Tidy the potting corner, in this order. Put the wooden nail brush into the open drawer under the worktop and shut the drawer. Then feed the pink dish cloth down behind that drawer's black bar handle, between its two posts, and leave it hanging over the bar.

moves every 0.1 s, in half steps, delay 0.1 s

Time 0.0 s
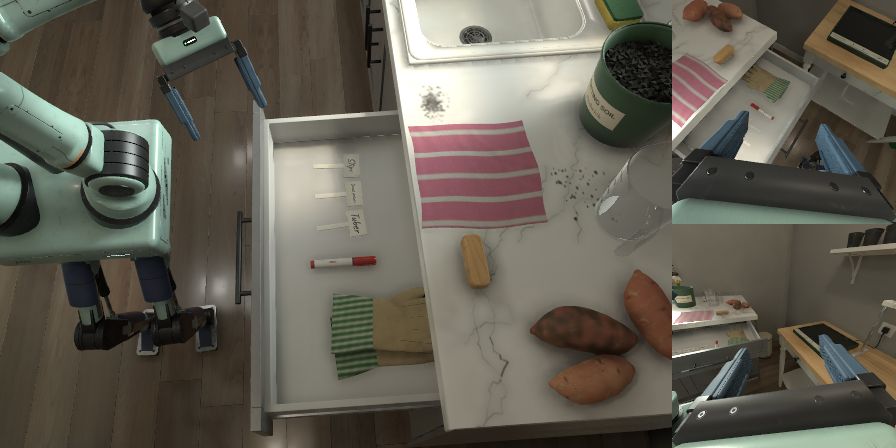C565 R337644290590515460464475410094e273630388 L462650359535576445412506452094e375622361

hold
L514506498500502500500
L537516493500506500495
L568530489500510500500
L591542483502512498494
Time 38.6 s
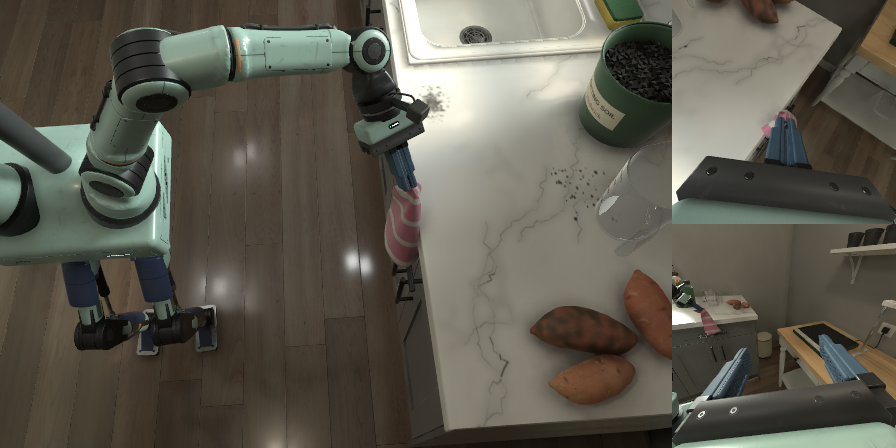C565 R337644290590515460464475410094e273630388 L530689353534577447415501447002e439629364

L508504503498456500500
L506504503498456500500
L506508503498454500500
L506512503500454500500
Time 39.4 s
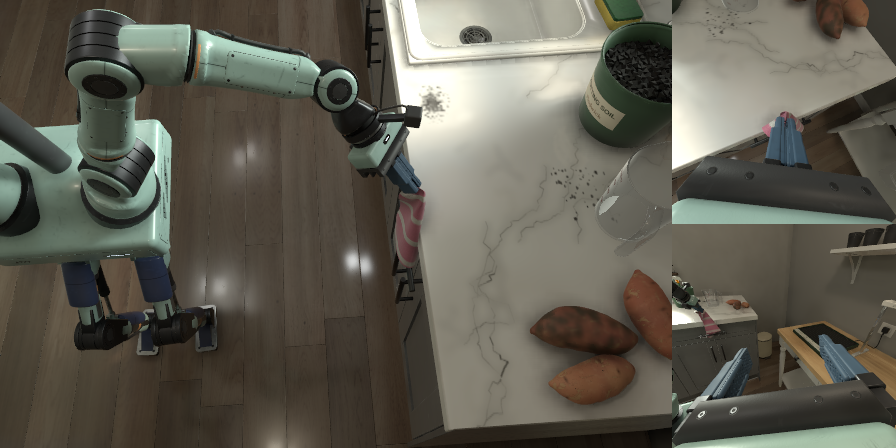C565 R337644290590515460464475410094e273630388 L532692354557577472455500411002e428623365

L504524502498470500500
L502536502498482498500
L502550502498492498500
L500558502499496496500
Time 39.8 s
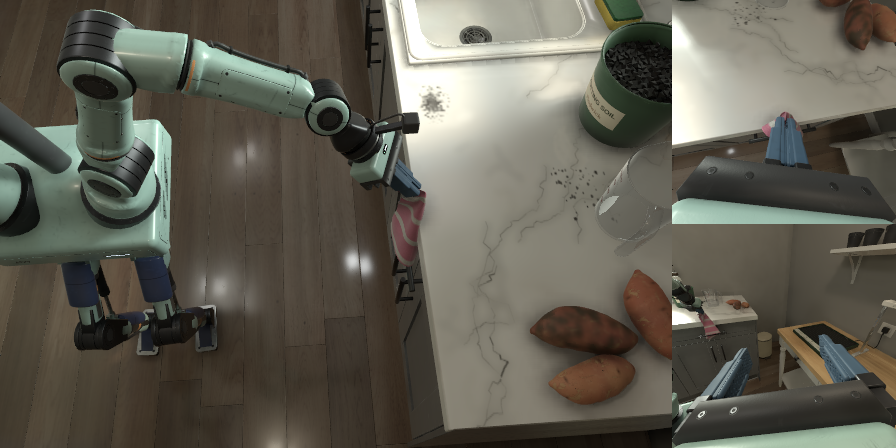C565 R337644290590515460464475410094e273630388 L533696355562576483474500404002e427623365

L500562502499498496500
L498562502499500496500
L498562502499504496500
L498562502499508494500
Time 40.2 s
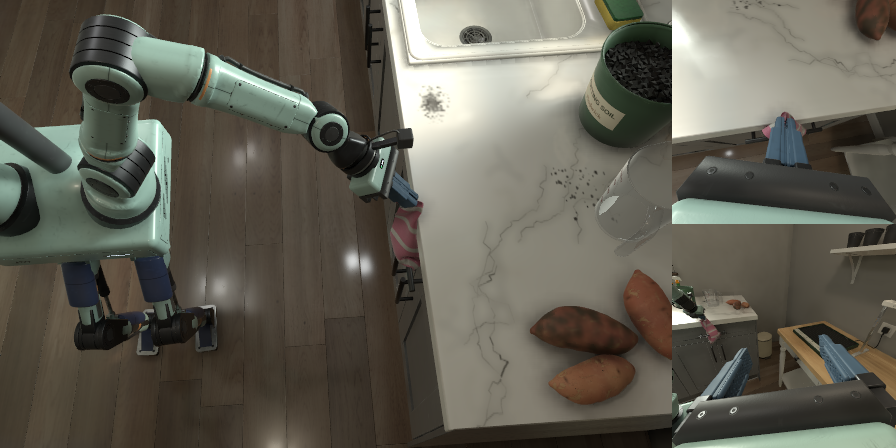C565 R337644290590515460464475410094e273630388 L533707355564575483475500403002e430625364

L499562504499510494500
L499562504499510494500
L504562502499512494500
L508558501497514492500
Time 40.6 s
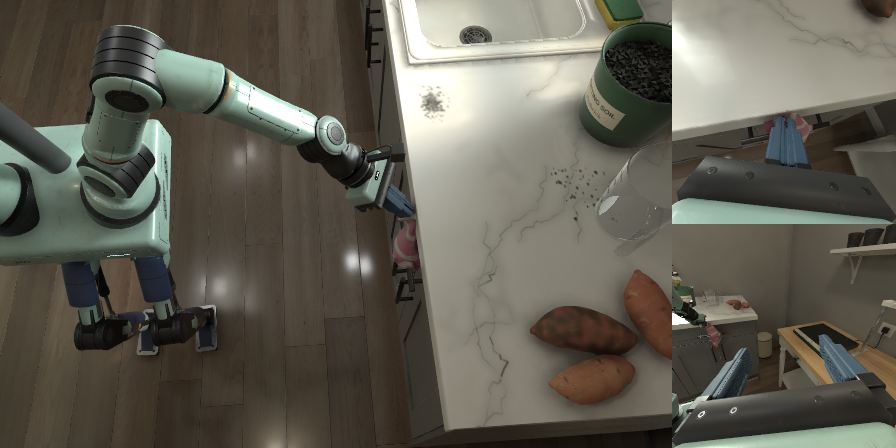C565 R337644290590515460464475410094e273630388 L532718355566572479470500405002e436628362

L510552501497516490500
L512546502495516489500
L512530502497510492500
L506514501499506496500
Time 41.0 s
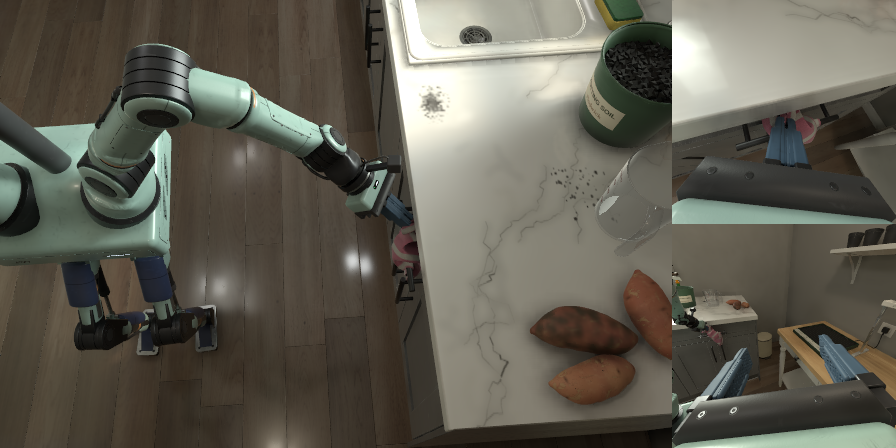C565 R337644290590515460464475410094e273630388 L533728355567569471461500408002e444633360

hold
hold
hold
hold
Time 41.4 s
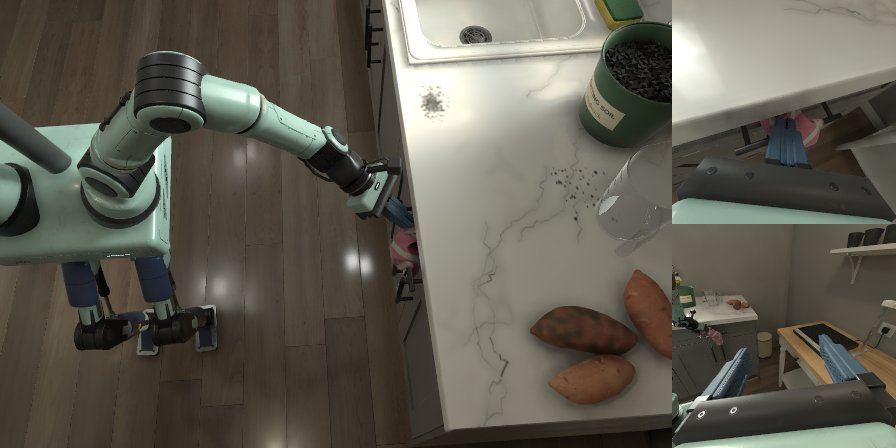C565 R337644290590515460464475410094e273630388 L534729355568567469459500409002e446635359

L502500500
L502502514497496494500
L506504533494490487500
L509504554492486481500
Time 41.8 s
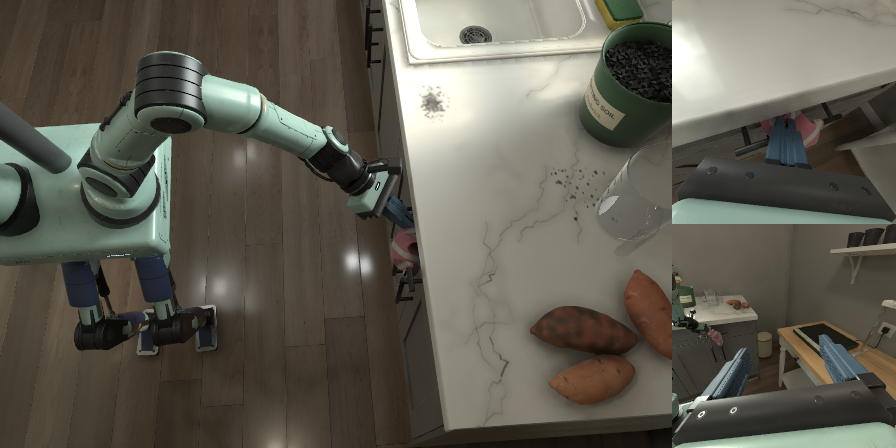C565 R337644290590515460464475410094e273630388 L534729356568566469459500409002e446635359

L513502568493484479500
L514500578494484481500e525518513
L512500582496486485500
L507500586497490492500
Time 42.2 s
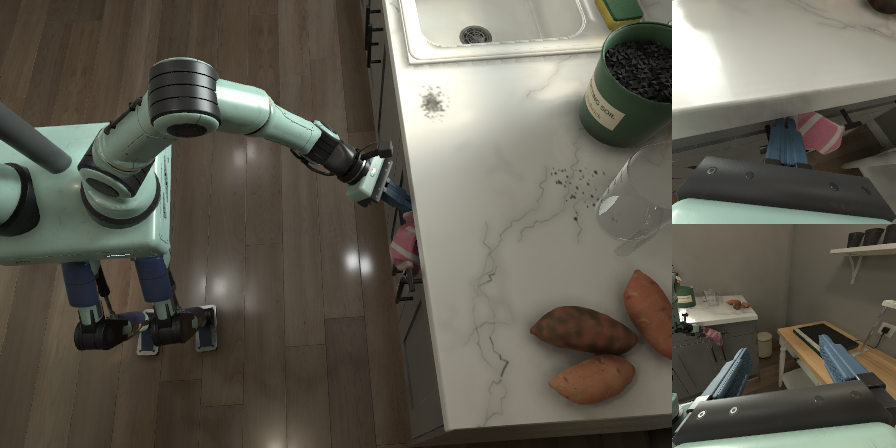C565 R337644290590515460464475410094e273630388 L536730367578557473467500405002e450638360

L501500585
L499498585
L497498582
L497498574
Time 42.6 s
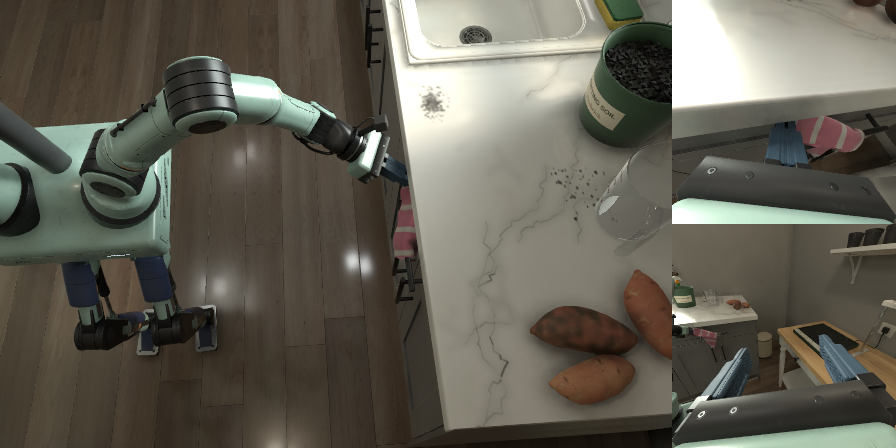C565 R337644290590515460464475410094e273630388 L537730382581553476471500404002e454641363

L496498560
L497500538
hold
hold
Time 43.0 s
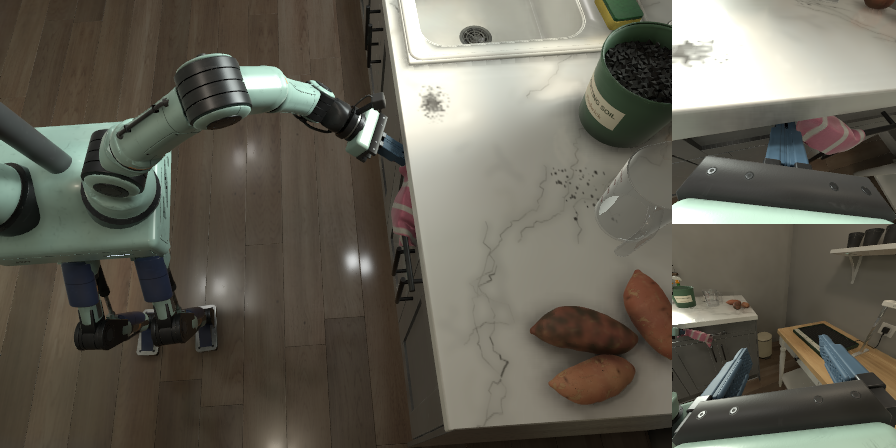C565 R337644290590515460464475410094e273630388 L536730393581553476471500404002e457644367

hold
hold
hold
hold
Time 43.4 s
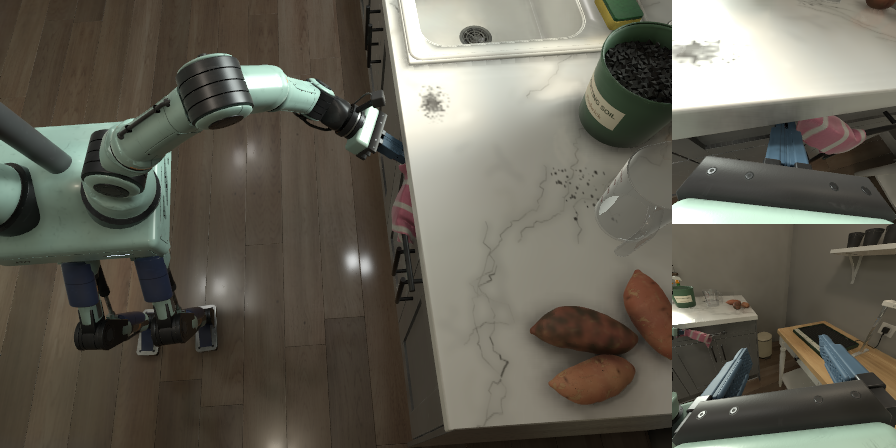C565 R337644290590515460464475410094e273630388 L536730394581553476471500404002e457644367

hold
hold
hold
hold
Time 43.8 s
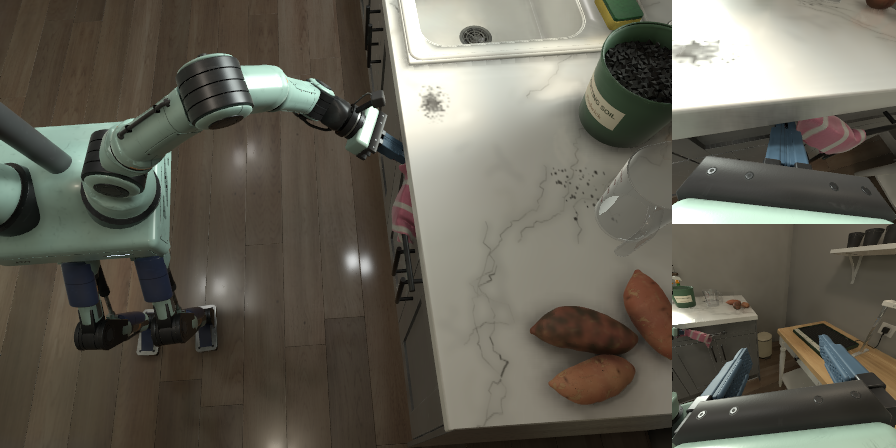C565 R337644290590515460464475410094e273630388 L536730394581553476471500404002e457644367

hold
hold
L488496484503500508500
L474490470504500517500
L466478453507498523500
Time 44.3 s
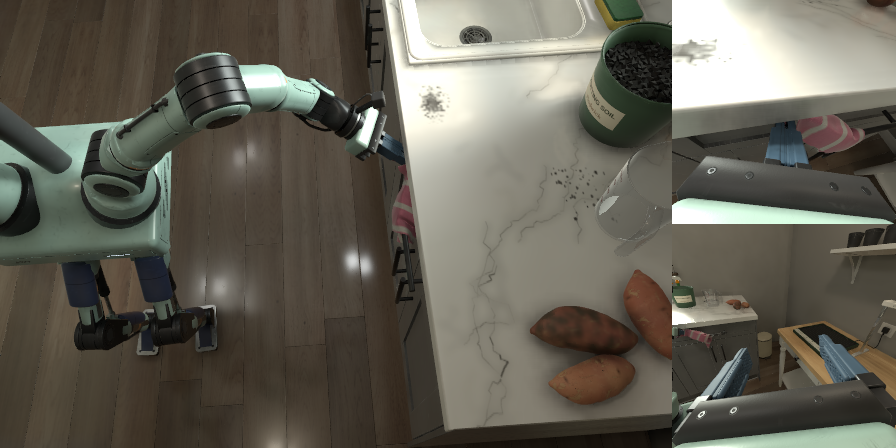C565 R337644290590515460464475410094e273630388 L535730392580556476471500404002e457643367

L468466448507498523500
L481448443505498521500
L491434444504498517500
L499424443504496515500
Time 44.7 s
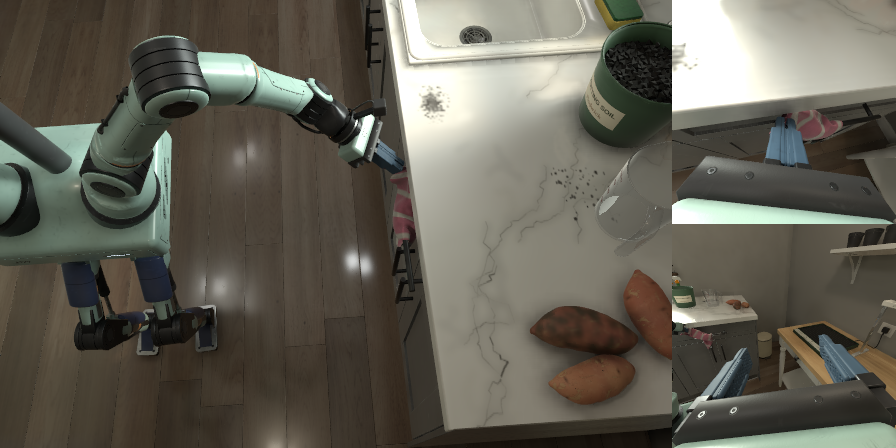C565 R337644290590515460464475410094e273630388 L530723383572567479472500404002e445633364

L503424442504496513500
L505428442505496511500
L505434444503498510500
L507440444503498508500
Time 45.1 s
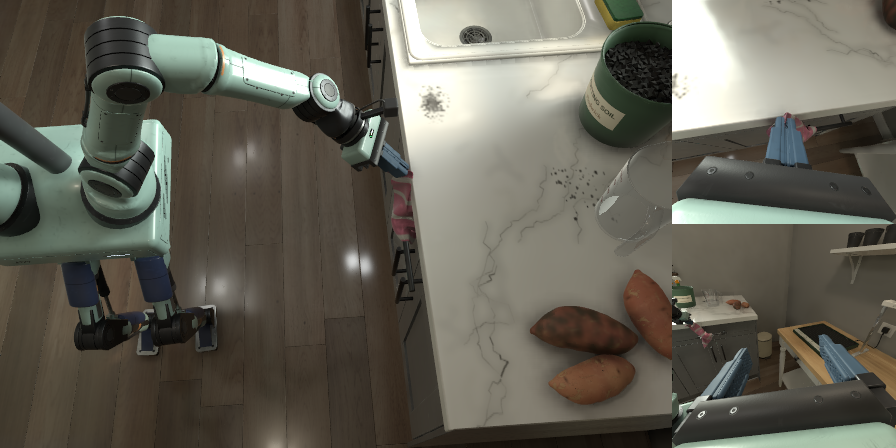C565 R337644290590515460464475410094e273630388 L531710373567572482474500403002e433626365

L507444444501498506500
L507448442501498504500
L505450442501500504500
L505454446501500504500
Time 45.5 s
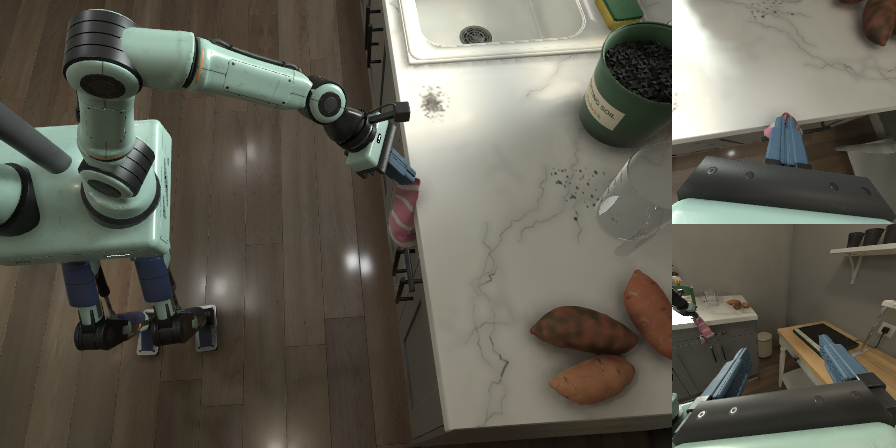C565 R337644290590515460464475410094e273630388 L532699362564575484475500403002e427623365

L504462454499500504500
L504476472
L502490488500500502500
hold
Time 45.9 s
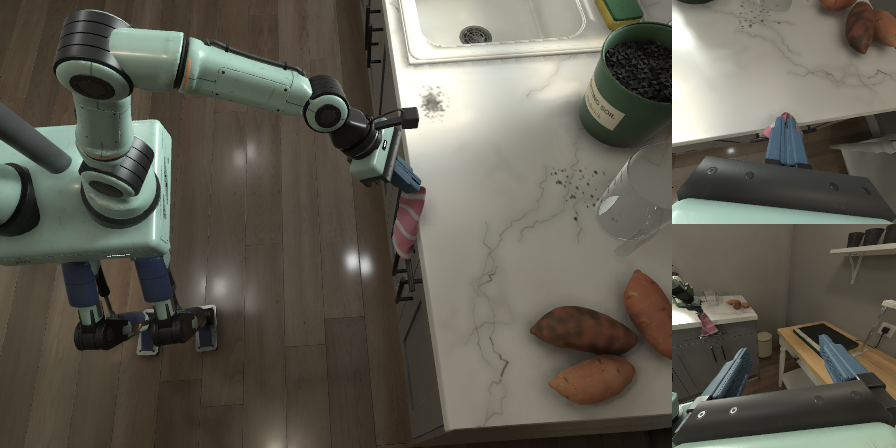C565 R337644290590515460464475410094e273630388 L533693355563576484475500403002e426623365

hold
hold
L500500500
hold
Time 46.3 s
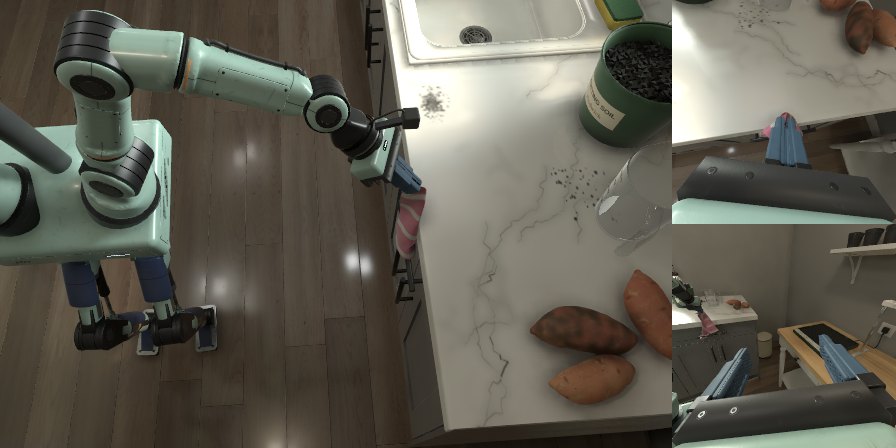C565 R337644290590515460464475410094e273630388 L533693355562577484475500403002e426623364

hold
hold
hold
hold
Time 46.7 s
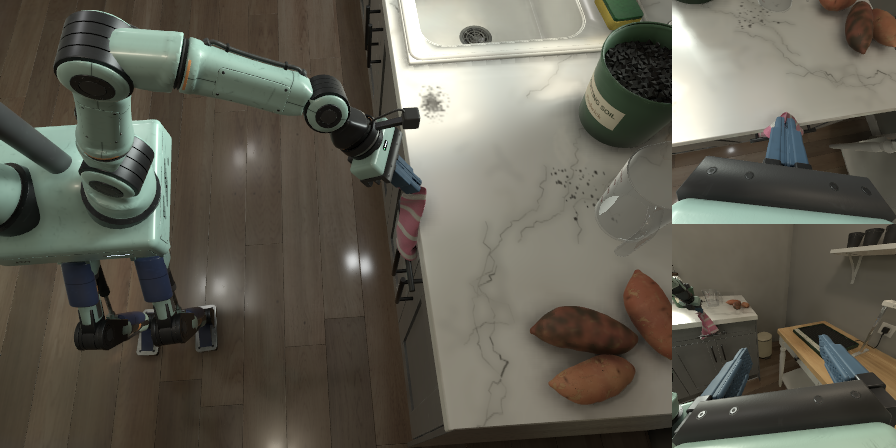C565 R337644290590515460464475410094e273630388 L533693355562577484475500403002e426623364

hold
hold
hold
L509500493501492496500
L518500486499486492500
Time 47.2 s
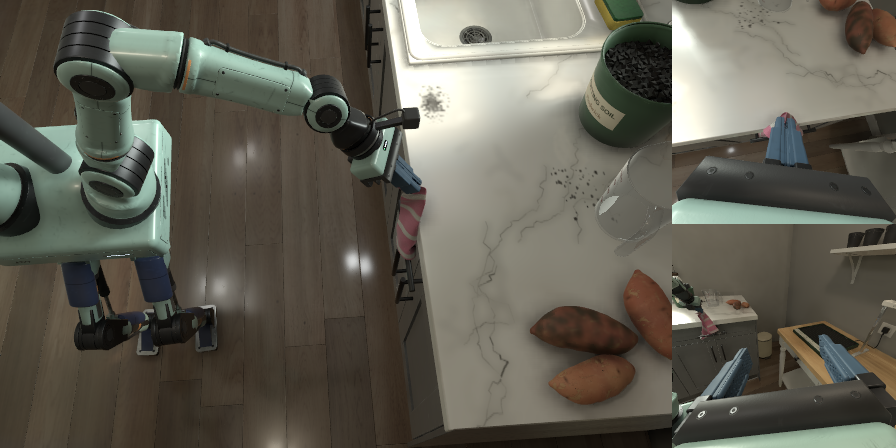C565 R337644290590515460464475410094e273630388 L533693355562576484475500403002e426623364

L522500483497482490500
L522498485497484490500
L513498490
L507498495499496496500
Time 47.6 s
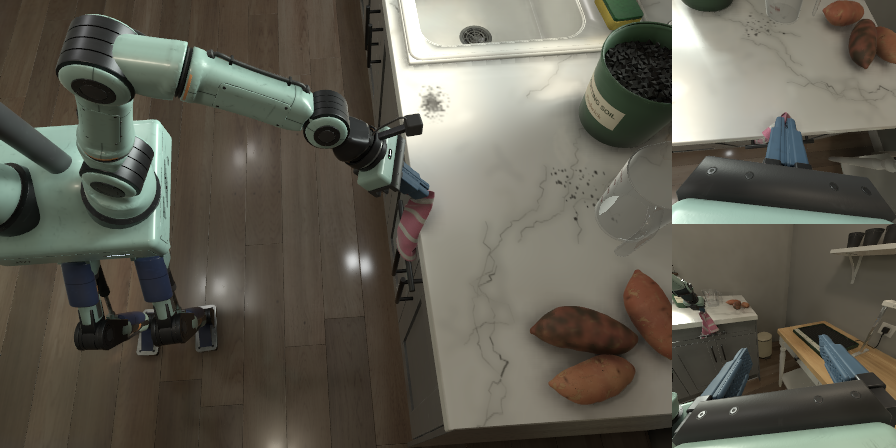C565 R337644290590515460464475410094e273630388 L537693352568573489484500401002e427623363

L502500498
hold
hold
hold
hold
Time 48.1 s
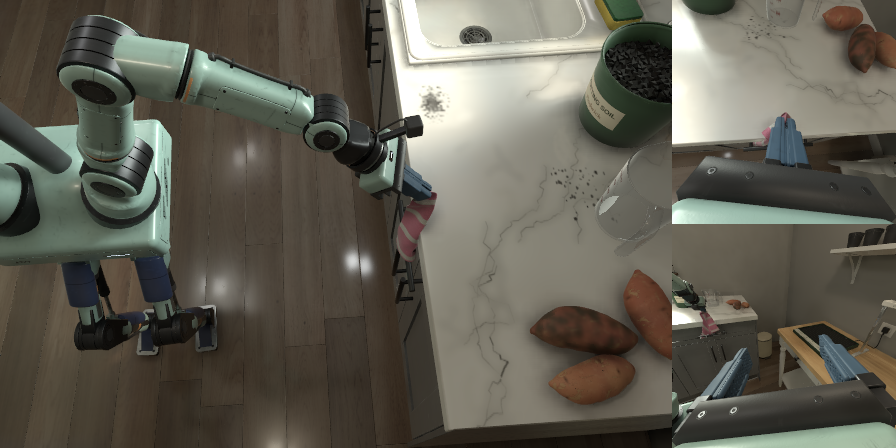C565 R337644290590515460464475410094e273630388 L537693352569572490485500401002e427624363

hold
L491516507502504502500
L482534512501508506500
L480550514501510506500
L482556512501510504500
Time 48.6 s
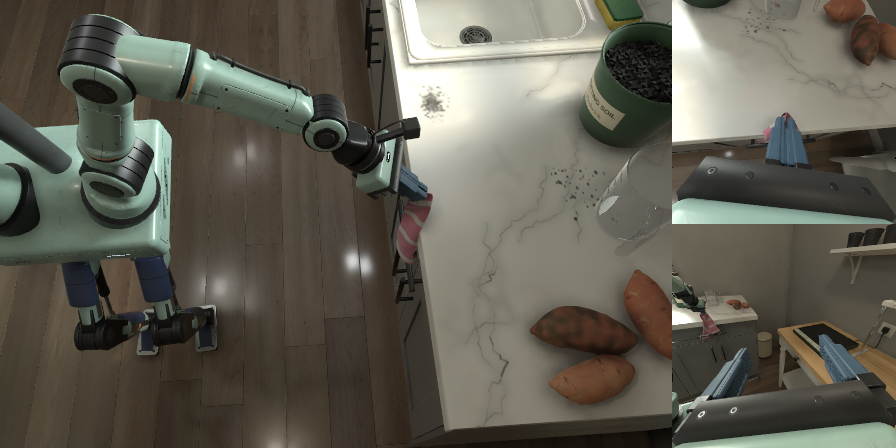C565 R337644290590515460464475410094e273630388 L535696353567573488482500402002e427624363

L487562506500512502500
L491566505500512502500
L494566501498512500500
L496566501499510496500
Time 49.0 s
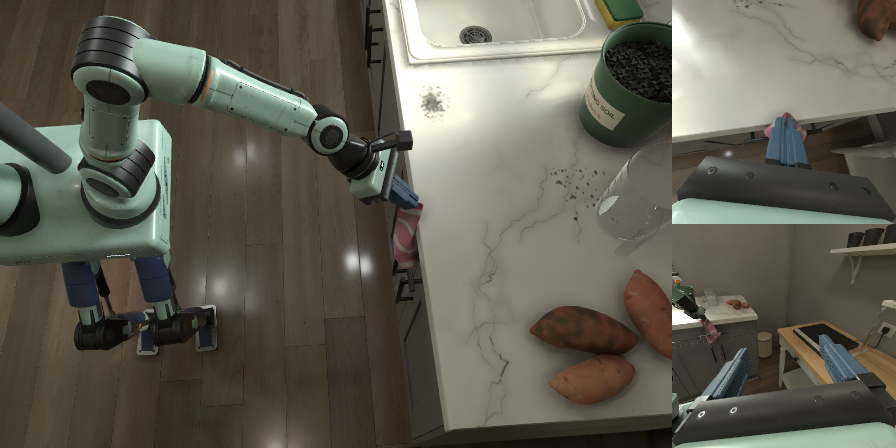C565 R337644290590515460464475410094e273630388 L533708354565574483475500403002e430625364

L498566502499510494500
L500566502499512492500
L504564502497514490500
L510560503496514487500
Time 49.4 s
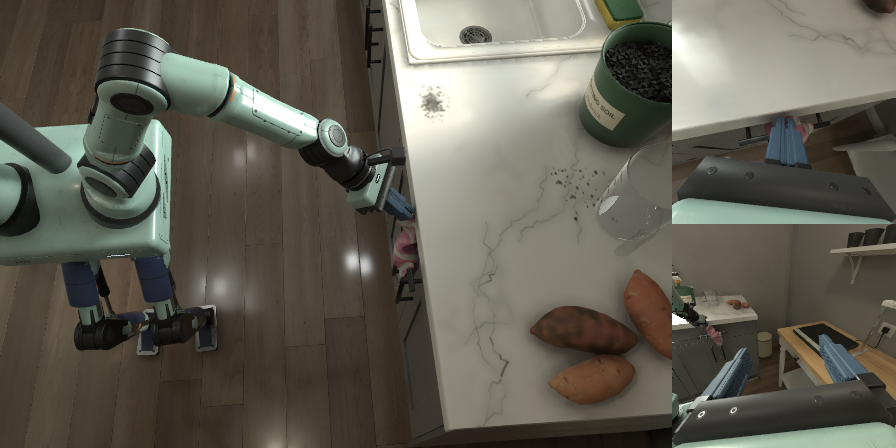C565 R337644290590515460464475410094e273630388 L532720354566572478469499405002e436628362

L514552502496516485500
L516544502496516483500
L512528502
hold
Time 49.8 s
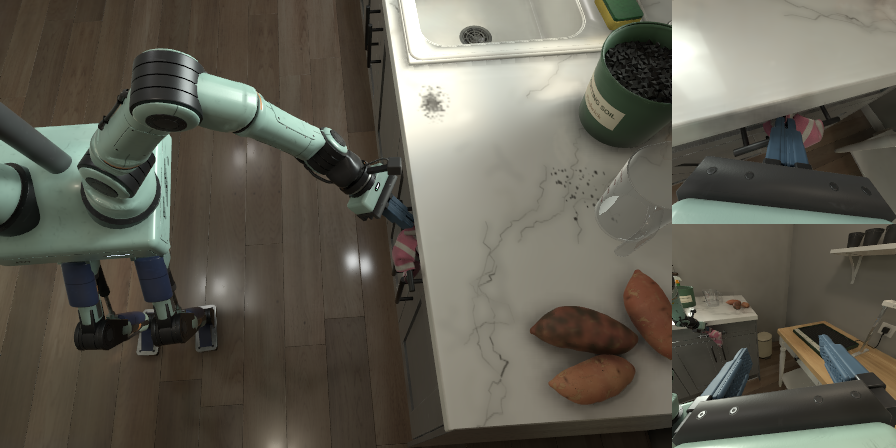C565 R337644290590515460464475410094e273630388 L535729355569566470460500408002e445634359

L502502500498502498500
hold
L500500500
hold
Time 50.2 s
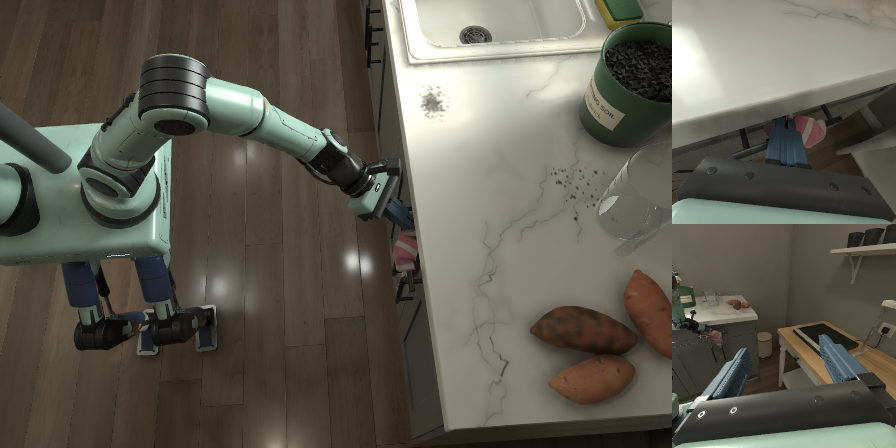C565 R337644290590515460464475410094e273630388 L535730355570564468458500409002e447636359

hold
L505500489499496496500
L514500472495490489500
L518500454494484487500
L518500442494482485500
